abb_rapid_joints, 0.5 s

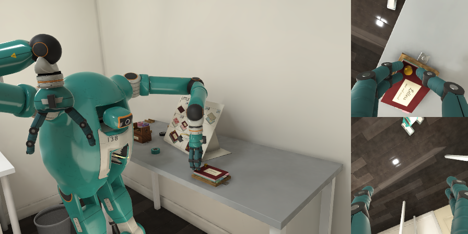R joints 89 110 -57 121 117 -99 -9, 310 -384 325, 1 0 -100, 68 73 1, 126, tips 0 -75 146, 12 74 147, -12 74 147. L joints 78 58 -77 111 -100 78 168, 413 173 53, 0 0 -100, -15 99 0, 22, tips 0 20 145, 12 -19 147, -12 -19 147. Torso joints 479. Base. Camera 905 -796 539, -50 83 -24, 86 51 -6
T_ROB_R: MoveAbsJ [89.0,109.6,-57.1,121.2,117.1,-99.1,-9.5], vmax, fine, tool0;
T_ROB_R: g_MoveTo 126.1;
T_ROB_R: Set_thumb [0.0,-74.9,145.6];
T_ROB_R: Set_index [11.5,73.7,146.7];
T_ROB_R: Set_middle [-11.5,73.7,146.7];
T_ROB_L: MoveAbsJ [77.6,58.4,-77.5,111.3,-99.7,78.1,168.4], vmax, fine, tool0;
T_ROB_L: g_MoveTo 22.2;
T_ROB_L: Set_thumb [0.0,20.2,145.4];
T_ROB_L: Set_index [11.5,-19.0,146.5];
T_ROB_L: Set_middle [-11.5,-19.2,146.5];
Set_torso [478.7];
Set_base [0.0,0.0,0.0];

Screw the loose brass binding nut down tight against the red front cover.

T_ROB_R: Set_index [11.5,73.6,146.8];
T_ROB_R: Set_middle [-11.5,73.6,146.8];
T_ROB_L: MoveAbsJ [77.5,58.3,-77.5,110.9,-99.8,78.0,168.0], vmax, fine, tool0;
T_ROB_L: g_MoveTo 7.3;
T_ROB_L: Set_thumb [0.0,11.7,145.4];
T_ROB_L: Set_index [11.5,-11.0,146.6];
T_ROB_L: Set_middle [-11.5,-11.0,146.6];
Set_base [0.0,-0.1,0.0];
